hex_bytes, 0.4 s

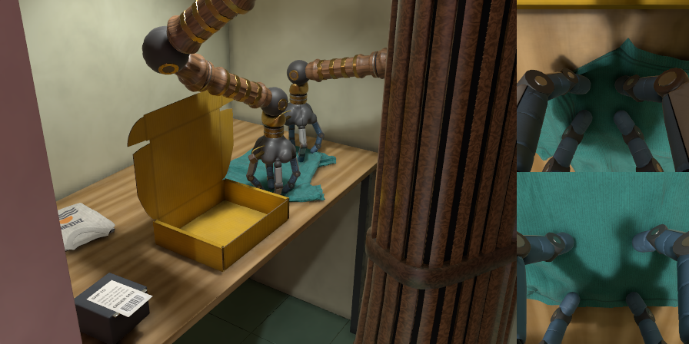R 127 810 1856, -1 100 0, -18 0 98, 100, tips 0 -60 179, 60 0 179, 0 60 179, -59 0 179. L 39 810 1561, 0 100 0, -98 0 -18, 48, tips 0 34 179, 34 0 179, 0 -34 179, -34 0 179. Base. Camera 829, 0 43 90, 100 1 0

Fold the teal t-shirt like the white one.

7BE8408028008008007938007F97F2800800800800800800800800800800800800800800800BF1800800800800800800800800800800800800800800800
